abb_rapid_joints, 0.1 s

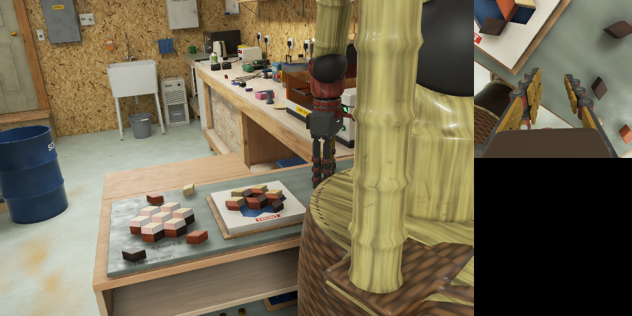R joints 28 15 41 104 2 19 -53, 427 -203 88, 0 1 -100, 41 -91 -1, 38. Torso joints 389. Base. Camera -221 449 499, 80 -49 -35, -55 -83 -7
MoveAbsJ [27.6,15.2,41.3,104.5,2.0,18.9,-53.5], vmax, fine, tool0;
g_MoveTo 37.8;
Set_torso [388.7];
Set_base [0.0,0.0,0.0];

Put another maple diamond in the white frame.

MoveAbsJ [34.3,15.1,41.4,104.7,0.4,18.7,-54.2], vmax, fine, tool0;
Set_base [0.0,0.1,0.0];
